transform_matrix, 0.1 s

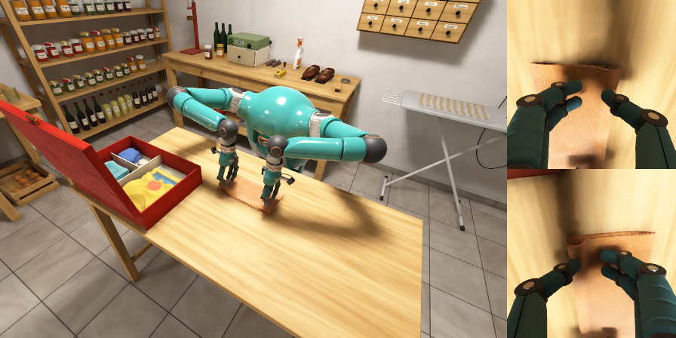R 469 -19 46, 7 0 -100, -100 1 -7, 24, tips 0 -22 145, 12 20 146, -12 20 146. L 466 175 46, 6 0 -100, 100 1 6, 24, tips 0 21 145, 12 -20 146, -12 -20 146. Base. Camera 1073 424 714, -69 -37 -63, -51 86 5
right matrix: -0.008 -0.998 0.069 0.469 -1.000 0.008 0.002 -0.019 -0.002 -0.069 -0.998 0.046; gripper: 0.024; thumb: 0.000 -0.022 0.145; index: 0.012 0.020 0.146; middle: -0.012 0.020 0.146
left matrix: -0.008 0.998 0.057 0.466 1.000 0.008 -0.005 0.175 -0.005 0.057 -0.998 0.046; gripper: 0.024; thumb: 0.000 0.021 0.145; index: 0.012 -0.020 0.146; middle: -0.012 -0.020 0.146
base: 0.000 0.000 0.000

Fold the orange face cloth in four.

right matrix: -0.007 -0.996 0.091 0.471 -1.000 0.008 0.001 -0.020 -0.002 -0.091 -0.996 0.046; gripper: 0.037; thumb: 0.000 -0.028 0.145; index: 0.012 0.027 0.146; middle: -0.012 0.026 0.147
left matrix: -0.007 0.997 0.082 0.468 1.000 0.007 -0.001 0.175 -0.002 0.082 -0.997 0.046; gripper: 0.038; thumb: 0.000 0.029 0.145; index: 0.012 -0.026 0.147; middle: -0.012 -0.028 0.146
